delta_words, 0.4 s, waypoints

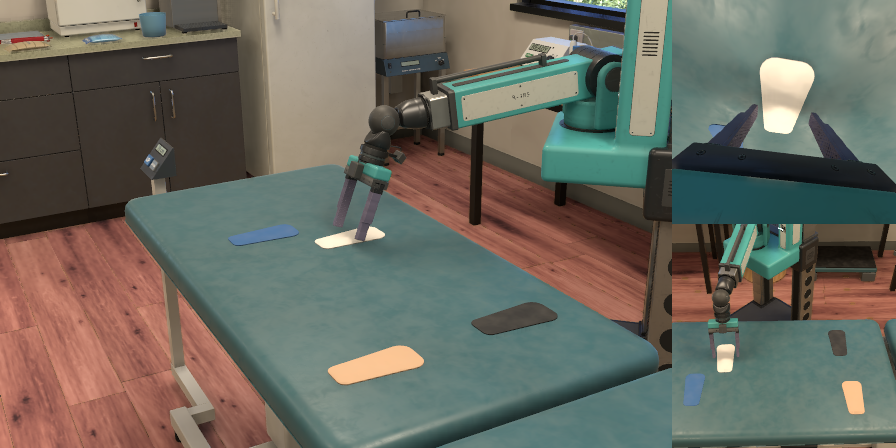R 9 770 1951, -33 93 -18, 48 0 -88, 96. Camera 799, -1 36 93, 100 3 0

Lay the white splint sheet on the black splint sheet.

R left 3 down 2 away 6 tipaway 0
